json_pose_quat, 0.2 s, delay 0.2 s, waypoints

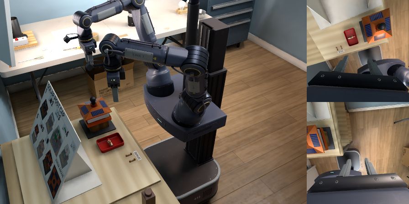R 428 -216 228, 0 0 -100, 1 -100 0, 42. L 426 132 258, 0 0 -100, -38 -93 0, 60. Base. Camera 731 1054 978, -36 -69 -62, -88 47 -1
{"right": {"position": [0.428, -0.216, 0.228], "rotation": [0.001, 1.000, 0.005, -0.001], "gripper": 0.042}, "left": {"position": [0.426, 0.132, 0.258], "rotation": [0.002, -0.982, 0.191, 0.000], "gripper": 0.060}, "base": [0.000, 0.000, 0.000]}

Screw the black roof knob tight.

{"done": true}
